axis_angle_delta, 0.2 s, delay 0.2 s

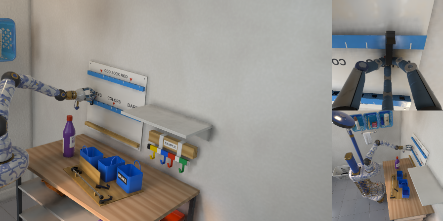R 806 176 1138, 99 -7 -12, 12 86 49, 14, tips 0 -13 147, 12 11 150, -13 8 147. Base. Camera -629 -1523 1759, 77 57 -30, 62 -78 11

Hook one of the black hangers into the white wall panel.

position: 0.1 -0.1 -0.3; rotation: -0.45 0.03 0.89 2.3; gripper: 0.0; thumb: 0.0 0.3 -0.1; index: -0.3 -0.4 -0.2; middle: -0.1 0.0 0.0
base: 0.0 0.0 0.0
